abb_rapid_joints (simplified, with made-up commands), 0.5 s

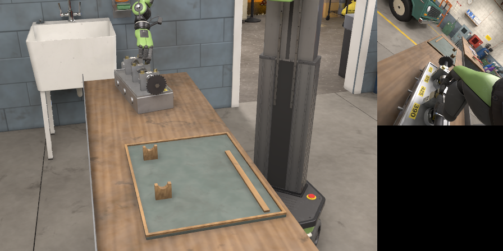R joints -54 100 90 20 63, 391 -466 1003, 7 -8 -99, 75 66 0, 1, tips 18 35 106, 19 59 109, 7 43 65, -10 41 57. Torso joints 868. Base. Camera 1880 534 1562, -79 -43 -43, -47 88 -1
MoveAbsJ [-53.5,100.2,90.2,19.8,63.4], v10, fine, tool0;
g_MoveTo 0.9;
Set_thumb [17.8,35.0,105.9];
Set_index [18.7,58.6,108.6];
Set_middle [6.7,43.3,64.6];
Set_ring [-9.9,41.1,57.5];
Set_torso [868.2];
Set_base [0.0,0.0,0.0];

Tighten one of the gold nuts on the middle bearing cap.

MoveAbsJ [-53.5,99.7,89.6,18.1,75.5], v20, fine, tool0;
g_MoveTo 0.0;
Set_thumb [20.0,51.2,96.2];
Set_index [22.1,40.0,96.4];
Set_middle [6.8,44.3,63.0];
Set_ring [-9.9,42.0,55.8];
